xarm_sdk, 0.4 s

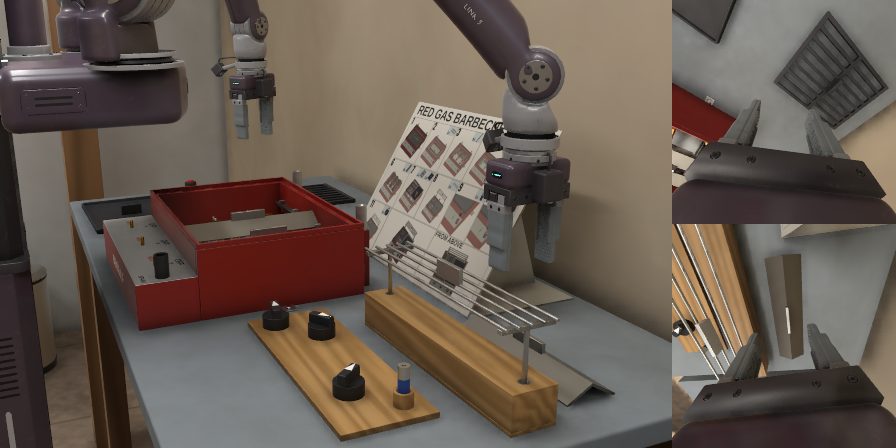R 473 -484 138, -1 1 -100, 100 9 -1, 64. L 397 380 183, 1 0 -100, 88 47 0, 64. Base. Camera -99 -1240 439, 38 89 -27, 92 -39 -2
right.set_servo_cartesian([473.3, -484.5, 138.1, -179.2, -0.4, 94.9])
right.set_gripper_position(577)
left.set_servo_cartesian([397.0, 380.4, 183.3, 179.7, 0.2, 117.8])
left.set_gripper_position(575)
base.move(0.0, 0.0, 0.0)

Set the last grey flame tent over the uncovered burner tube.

right.set_servo_cartesian([481.8, -497.2, 84.7, -179.7, 0.0, 90.2])
left.set_servo_cartesian([396.8, 380.4, 183.3, 179.8, 0.2, 117.8])
